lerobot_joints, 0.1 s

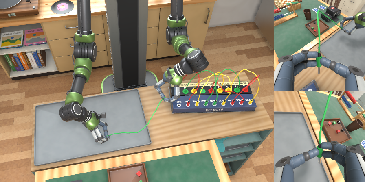R joints 15 24 71 33 -110 -11, 654 -232 103, 54 49 -69, 84 -31 44, 4, tips 0 -9 126, 12 12 130, -12 11 131. L joints -3 13 106 59 -109 57, 583 48 240, 50 -46 -74, -70 -71 -3, 4, tips 0 10 125, 12 -11 130, -12 -11 130. Torso joints 636. Base. Camera 1243 -205 1269, -58 11 -81, 20 98 0
{"right_j1.pos": 15.5, "right_j2.pos": 23.8, "right_j3.pos": 70.7, "right_j4.pos": 33.3, "right_j5.pos": -109.7, "right_j6.pos": -10.7, "right_grip.pos": 3, "right_thumb_x.pos": 0.0, "right_thumb_y.pos": -9.4, "right_thumb_z.pos": 125.7, "right_index_x.pos": 11.5, "right_index_y.pos": 11.6, "right_index_z.pos": 130.5, "right_middle_x.pos": -11.5, "right_middle_y.pos": 11.5, "right_middle_z.pos": 130.6, "left_j1.pos": -2.5, "left_j2.pos": 13.2, "left_j3.pos": 106.3, "left_j4.pos": 58.7, "left_j5.pos": -108.6, "left_j6.pos": 56.8, "left_grip.pos": 3, "left_thumb_x.pos": 0.0, "left_thumb_y.pos": 9.6, "left_thumb_z.pos": 124.7, "left_index_x.pos": 11.5, "left_index_y.pos": -10.8, "left_index_z.pos": 130.1, "left_middle_x.pos": -11.5, "left_middle_y.pos": -11.5, "left_middle_z.pos": 129.8, "t1.pos": 636.2, "forward.pos": 0.0, "left.pos": 0.0, "turn_left.pos": 0.0}

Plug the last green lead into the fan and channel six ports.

{"right_j1.pos": 12.4, "right_j2.pos": 19.2, "right_j3.pos": 76.7, "right_j4.pos": 46.5, "right_j5.pos": -110.0, "right_j6.pos": -6.1, "right_grip.pos": 0, "right_thumb_x.pos": 0.0, "right_thumb_y.pos": 7.1, "right_thumb_z.pos": 113.8, "right_index_x.pos": 11.5, "right_index_y.pos": -5.3, "right_index_z.pos": 119.6, "right_middle_x.pos": -11.5, "right_middle_y.pos": -5.7, "right_middle_z.pos": 119.5, "left_j1.pos": 8.0, "left_j2.pos": 5.6, "left_j3.pos": 120.0, "left_j4.pos": 66.8, "left_j5.pos": -105.9, "left_j6.pos": 56.3, "left_grip.pos": 0, "left_thumb_x.pos": 0.0, "left_thumb_y.pos": -6.3, "left_thumb_z.pos": 113.6, "left_index_x.pos": 11.5, "left_index_y.pos": 5.4, "left_index_z.pos": 119.6, "left_middle_x.pos": -11.5, "left_middle_y.pos": 3.8, "left_middle_z.pos": 120.4, "t1.pos": 636.2, "forward.pos": -0.2, "left.pos": 0.1, "turn_left.pos": 0.0}
